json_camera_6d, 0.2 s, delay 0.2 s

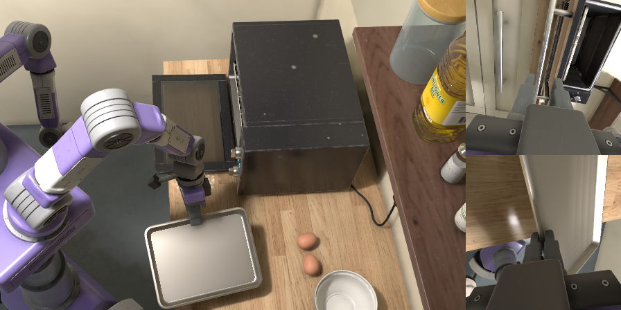R -97 162 1544, 5 79 61, 26 57 -77, 9. L -323 -76 1842, 99 -6 15, 10 -52 -85, 28. Camera 1545, 6 -52 -85
{"right": {"position": [-0.097, 0.162, 1.544], "rotation": [0.963, -0.198, 0.183, 0.265, 0.575, -0.774], "gripper": 0.009}, "left": {"position": [-0.323, -0.076, 1.842], "rotation": [-0.124, -0.853, 0.507, 0.098, -0.519, -0.849], "gripper": 0.028}}

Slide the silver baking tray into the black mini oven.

{"right": {"position": [-0.172, 0.096, 1.542], "rotation": [0.857, -0.412, 0.308, 0.493, 0.487, -0.721], "gripper": 0.000}, "left": {"position": [-0.323, -0.076, 1.842], "rotation": [-0.124, -0.853, 0.507, 0.099, -0.519, -0.849], "gripper": 0.028}}
